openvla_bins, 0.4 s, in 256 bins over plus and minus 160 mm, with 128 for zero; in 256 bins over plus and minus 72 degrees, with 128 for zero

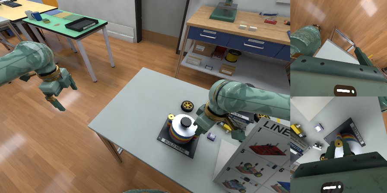R 221 132 485, 0 65 76, -81 45 -39, 24. L -340 4 544, 0 64 77, 7 -77 64, 110. Base. Head 0 50. Camera 568, 0 -64 -77

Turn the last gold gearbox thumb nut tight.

128 128 128 128 180 188 45 128 128 128 128 128 128 255 128 128 128 128 128
